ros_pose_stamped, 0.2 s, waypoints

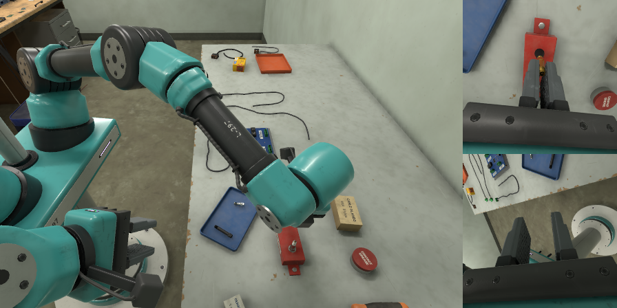R 476 -281 211, 34 63 -70, 2 -75 -66, 30. L 733 -133 87, -2 25 -97, 100 9 0, 7. Camera 623 -451 565, -6 71 -70, 100 10 2
right_pose: {position: {x: 0.4756, y: -0.2809, z: 0.2111}, orientation: {x: -0.920, y: 0.054, z: -0.166, w: 0.352}}
right_gripper: {position: 0.0296}
left_pose: {position: {x: 0.7331, y: -0.1327, z: 0.0871}, orientation: {x: -0.670, y: -0.731, z: -0.085, w: 0.093}}
left_gripper: {position: 0.0066}

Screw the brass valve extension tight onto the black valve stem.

right_pose: {position: {x: 0.4759, y: -0.2808, z: 0.2110}, orientation: {x: -0.920, y: 0.054, z: -0.166, w: 0.352}}
left_pose: {position: {x: 0.7276, y: -0.1311, z: 0.0871}, orientation: {x: -0.832, y: -0.540, z: -0.111, w: 0.066}}
left_gripper: {position: 0.0004}
